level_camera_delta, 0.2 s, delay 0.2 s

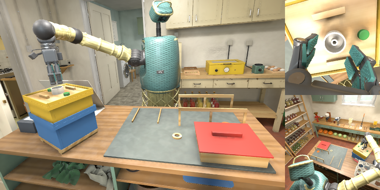R -442 163 763, -1 100 -1, -43 1 90, 71. Base. Camera 497, -2 34 94, 100 7 0

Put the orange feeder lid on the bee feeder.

R584491502494487504460 B500500500
